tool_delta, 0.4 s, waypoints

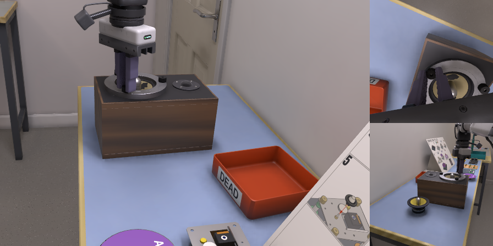R -94 277 722, 1 100 0, -75 0 66, 16. Base. Camera 433, 4 44 90, 100 -8 0

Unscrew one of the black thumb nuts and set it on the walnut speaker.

R500501500500500391493 B500500500
